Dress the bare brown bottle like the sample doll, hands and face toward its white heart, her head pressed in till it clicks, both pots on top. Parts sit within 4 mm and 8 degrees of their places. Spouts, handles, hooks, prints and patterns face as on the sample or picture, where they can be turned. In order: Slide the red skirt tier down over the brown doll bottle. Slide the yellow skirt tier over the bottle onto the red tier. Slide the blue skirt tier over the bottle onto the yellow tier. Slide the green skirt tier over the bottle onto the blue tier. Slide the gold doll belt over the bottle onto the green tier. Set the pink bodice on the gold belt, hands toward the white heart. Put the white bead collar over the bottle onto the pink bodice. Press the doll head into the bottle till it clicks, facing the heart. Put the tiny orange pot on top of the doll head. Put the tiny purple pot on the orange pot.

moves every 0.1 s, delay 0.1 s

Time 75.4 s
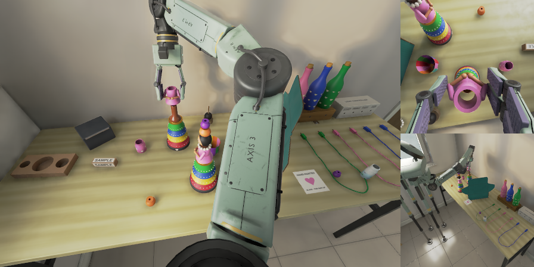C544 R473576376499595468400500503061e525539325

R500518500
R500522500
R500525500
R500525500
R500524500
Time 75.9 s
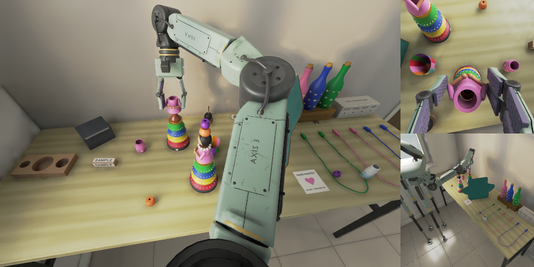C544 R473586376499595468400500503061e528543326

R500521500
R500517500
R500511500
R500506500
hold
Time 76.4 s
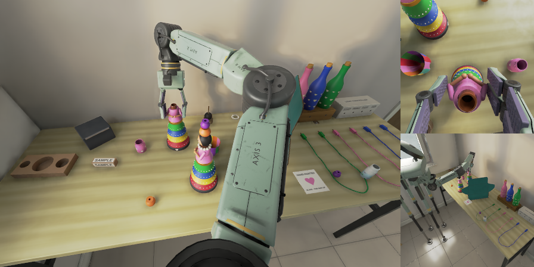C544 R473595376499595468400500503061e531548327

R500501500
hold
R500501500500500500518
hold
hold
hold
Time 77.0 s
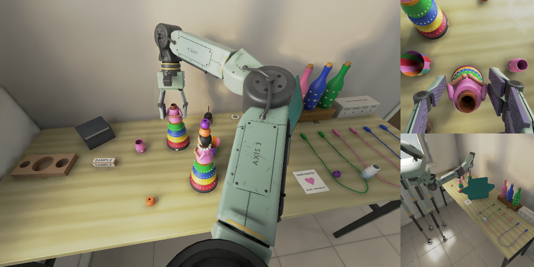C544 R473595376499595468400500503069e531548327

hold
hold
R500499500
R500494501502500500500
R500486503504500500500
R500474505506500500500e498482493
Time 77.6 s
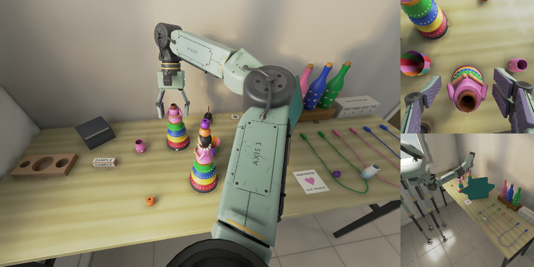C544 R473594376499595469400500503079e531547327

R501465509508501500500
R502470521509505499500
R505485534508509499500
R516498542507514499500
R530505539505515500470
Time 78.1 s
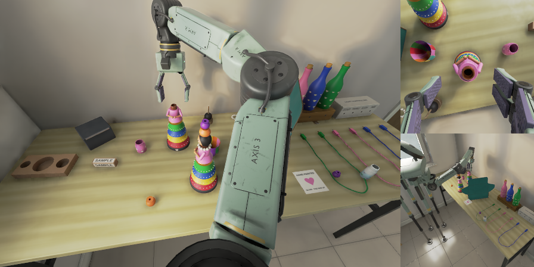C544 R474582385498598482400500510079e527541326

R543503531504515500500
R550499522504513499500
R553496515503511499500
R554495511503510499500
R556497510503509499500
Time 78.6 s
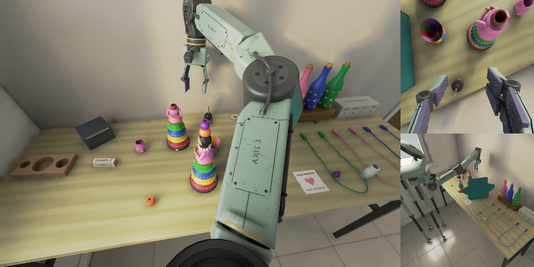C544 R495582400496599489406499533056e531543325

R555500511503509498500
R553505512503509498500
R550510515503508498500
R547518518504508498500
R542526522504507497500
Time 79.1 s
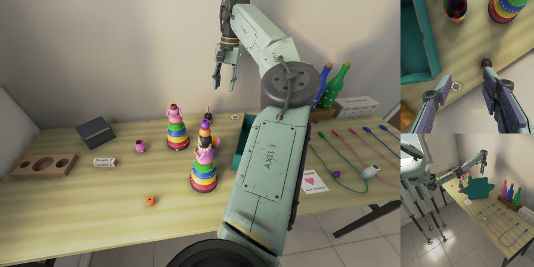C544 R523583406496600495412499548049e538545323

R535535524504507497500
R527541525504506498500
R520547522503504498500
R513548519503503498500
R508548516502502498500
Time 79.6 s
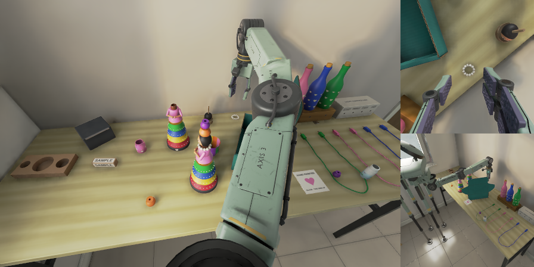C544 R540601417499600501419499558049e537556328

R504544512
R501533507501501499500
R500520503
R500509501
hold
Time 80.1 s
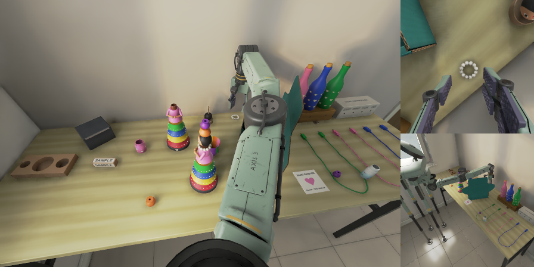C544 R543620422501600503420499560049e536566331

hold
hold
R500505501
R500513502
R499522503
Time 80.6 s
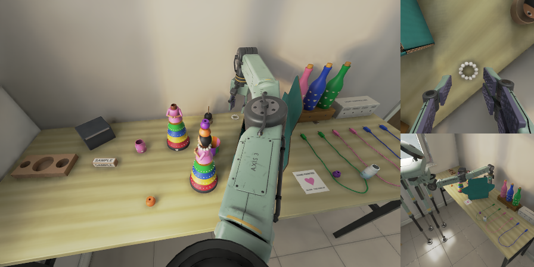C544 R543623423501600503420499560049e536567331

R499526503
R500524501
R501517501
R500509500
hold
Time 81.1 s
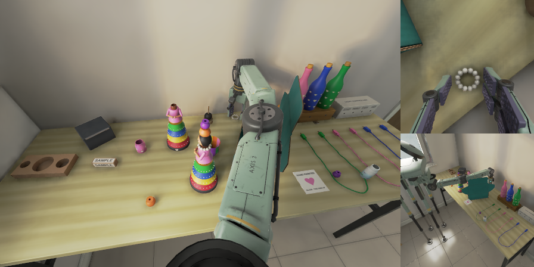C544 R543633424501600503420499560049e536572331

hold
R501499500500500500478
hold
hold
hold
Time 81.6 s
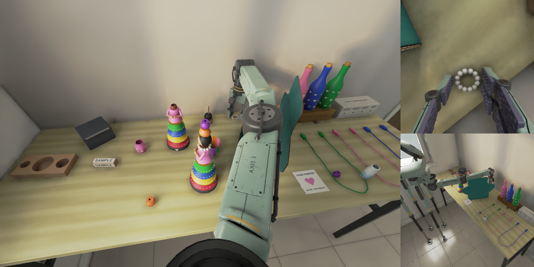C544 R543633424501600503420499560041e536573331

hold
hold
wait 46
R500494500
R499485500
R498471498
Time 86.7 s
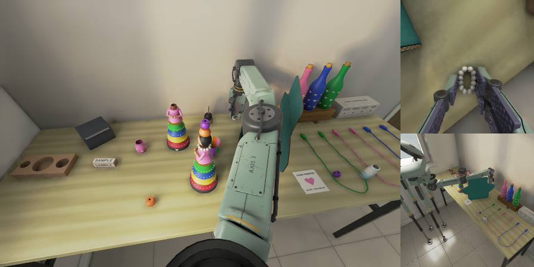C544 R543633423501600503420499560027e536572331

R496460495
R492452491500501501500
R486449485499502501500e509467489
R482450480498502501500e510465485
R478452477498503501500
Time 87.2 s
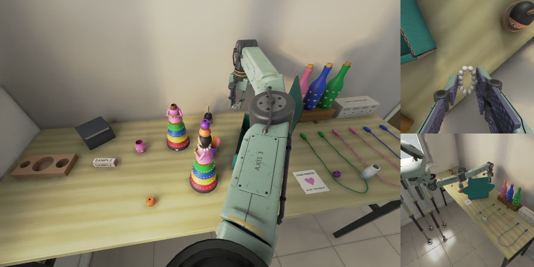C544 R539612420501600503421499561027e538560328

R475457474498504501500
R472458472499504501500
R470460470499505501500
R468463470499507501500
R464467470499508501500e506483487
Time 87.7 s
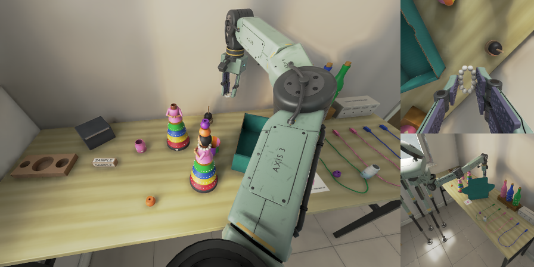C544 R526589407500600502425499566027e545544319

R461470469499509501500e505487489
R459476471499511500500e502493494
R454480472500512500500e498493497
R451487475500510499500e495500503
R448491477500508499500e489499506
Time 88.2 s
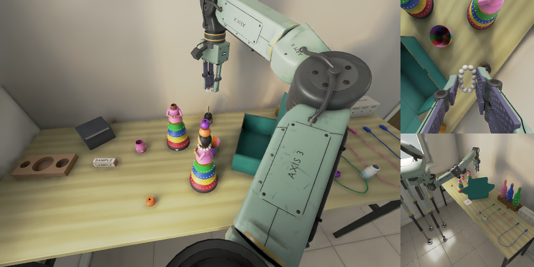C544 R506575391501600502438499579027e546537313

R445496480
R446500483500502500500e481501512
R453509487500500500500e485511515
R462518490500499500500e488513515
R476520495
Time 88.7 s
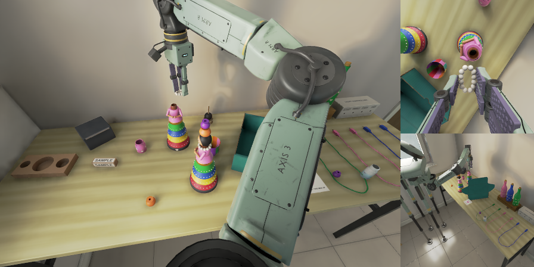C544 R479573381503600502444499583027e539537319

R490516498
R498509500
R500503500
hold
hold
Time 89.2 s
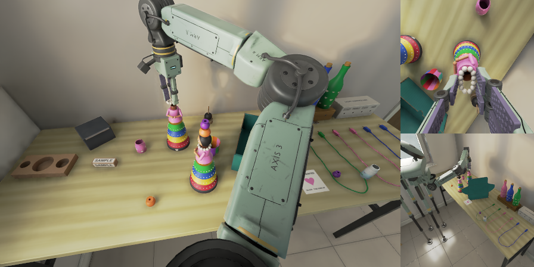C544 R472580380503600502443500582027e537541321

R501503500
R501507500
R501509500
R500508500
R500505500
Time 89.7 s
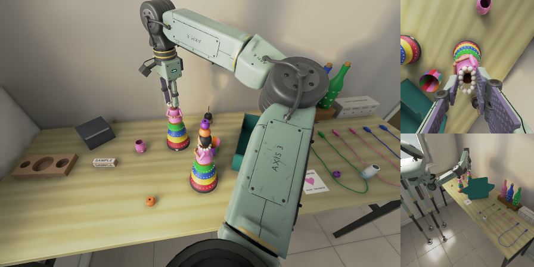C544 R473583380503600502443500582027e538542321

R500502500500500500516
hold
hold
hold
hold
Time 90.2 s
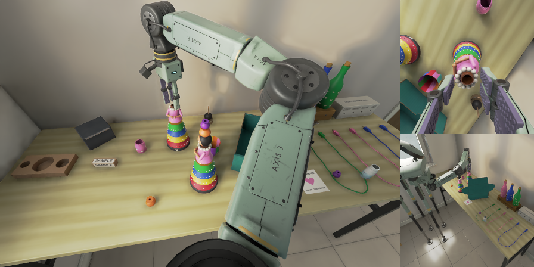C544 R473584380502600502443499582043e538542321

hold
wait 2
R501494501
R503486502
R506474504500503501500
R511468508500509501500
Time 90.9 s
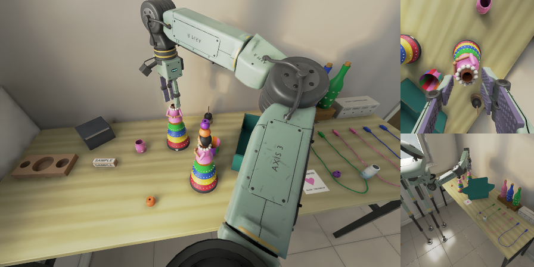C544 R473581380503600502443500582043e538541321

R518476513500520501500
R524489516499530502500
R527502517499536502500
R526508516500536502515
R526512515501537502500
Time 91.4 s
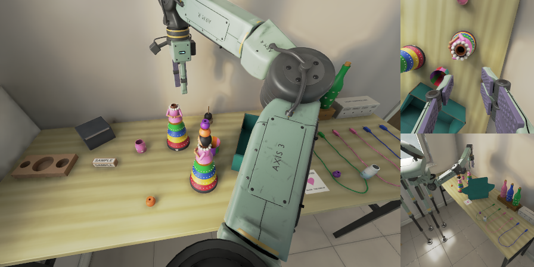C544 R483572386500600501479499598043e537537319

R524514512501536503500
R525517511501537503500e516509496
R524518509501536502500e518514496
R523520507501536502500
R522520505502536502500
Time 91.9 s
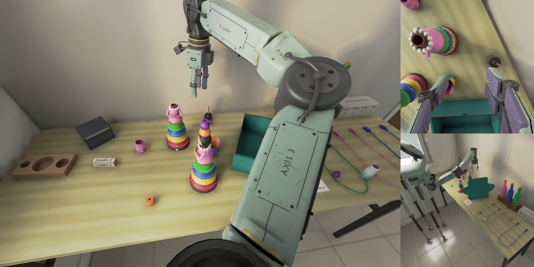C544 R496580393497600503544499590058e545541317

R521521504502536502500e518510493
R520521505502537501500e517514494
R518521506503537501500e513511496
R515519507503536500500
R512517508503537500500
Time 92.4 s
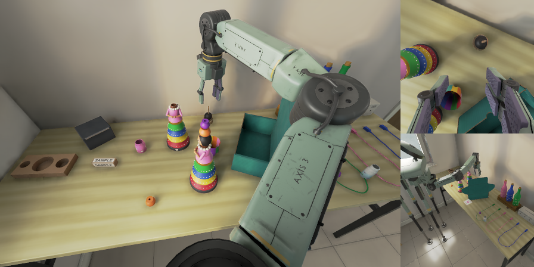C544 R506590396498600509590498544058e553546314

R510515511502537501500e500506503
R507513514502537500500e496512509
R505512517502537500500
R502510519503536499500
R501509521503537498500
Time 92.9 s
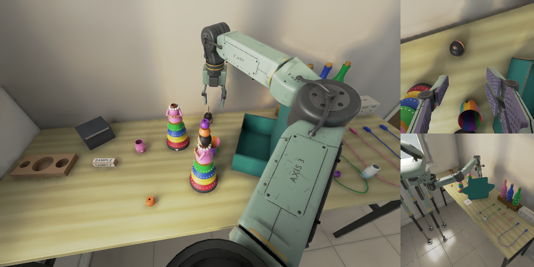C544 R511598402505599512598498479058e552550316

R499509522502537498500
R498510523502536498500
R497513523502533498500
R496515521502529498500
R497516514501519499500
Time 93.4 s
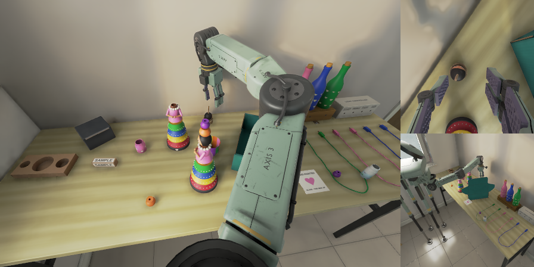C544 R511604414515598509565497424058e538552326

R499514507501510499500
R501509502
hold
hold
hold
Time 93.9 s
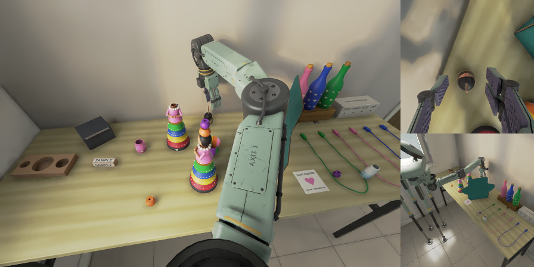C544 R510610417518598507549497413058e533555329

hold
R500502501500502501500
R500506500500504501500
R496517498500505501500
R492526495500506500500
R492530496
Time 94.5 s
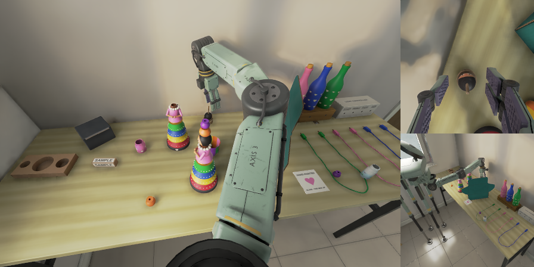C544 R510612417517598506546498411058e533557330

R494528497499502500500
R498521499
R499515499
R500508500
hold
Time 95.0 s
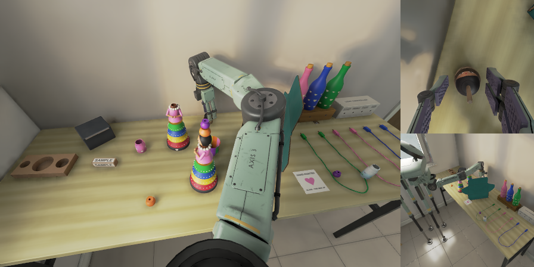C544 R507625416517598505542497409058e534562331

hold
R500500500500500500468
hold
hold
hold
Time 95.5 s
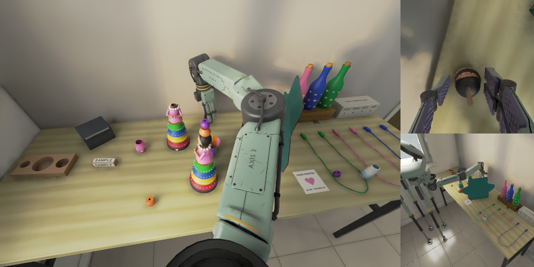C544 R507626416517598505542497409050e534562331

hold
hold
hold
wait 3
R500493500
R500485500
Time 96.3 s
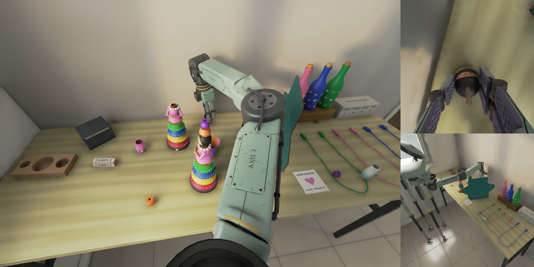C544 R507626416517598505542497409037e534562331

R499471499500498500500
R498459496500495500500
R497453491500486500500
R495452485500477500500
R493457483500473500500
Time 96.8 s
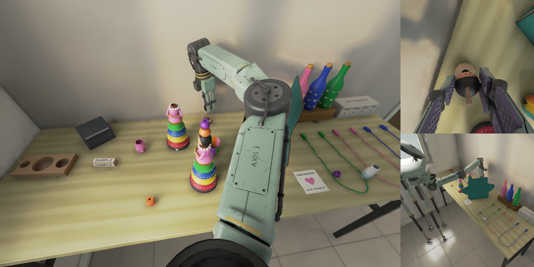C544 R506610414517598507550497414037e534554328

R492461483499471501500
R491467484499471501500
R491469484499470500500
R491472485500471500500
R491474486500470500500
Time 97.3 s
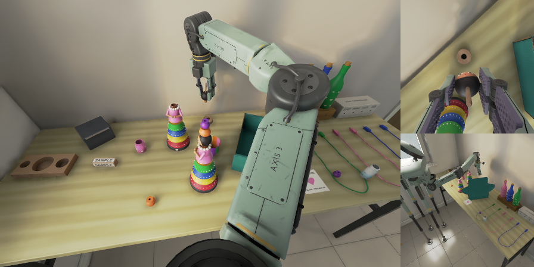C544 R502590406511598514586497450037e541544321

R490476487499470500500
R490479488499471500500
R489481489499471500500
R490483491500471500500
R488485492500471500500
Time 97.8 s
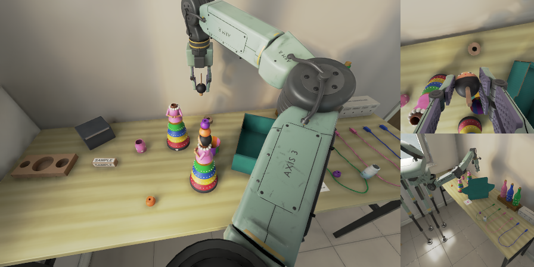C544 R497578399503598517600497501037e545540316

R488488493499471500500
R487491495499471500500
R488493496500471500500
R488494497500471500500
R488495497500470500500
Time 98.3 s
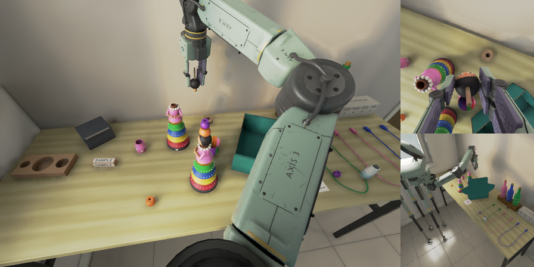C544 R491572395494599516586497551037e545541317

R487497498499471500500
R487499499500471500500
R488500500500471500500
R489500500500470500500
R490500499500471500500
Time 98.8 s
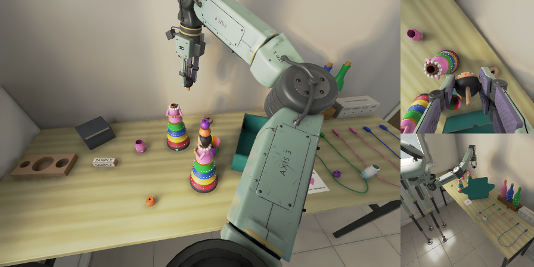C544 R484570395487599510547497588037e542544321

R490500498500470500500
R491500498500471500500
R492500498500470500500
R492499498500470500500
R493499497500471500500
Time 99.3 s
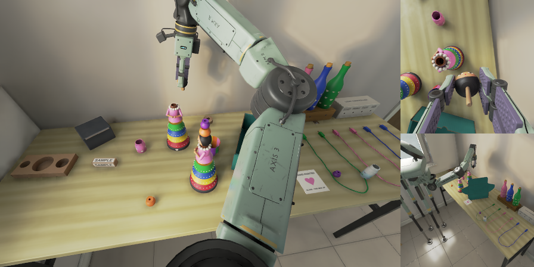C544 R480570394483599502496497600037e536547325

R494499496500470500500
R495498495500471500500
R495498495500471500500
R495498495500470500500
R496498495500471500500e490494501
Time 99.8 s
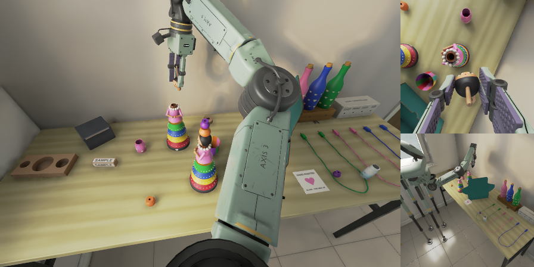C544 R476569392484599493446497584037e530548328

R496498494500471500500e491493500
R497499493500471500500e493493499
R497501494500471500500e493493499
R498504494499473500500e495493498
R498507494499476500500e497496499
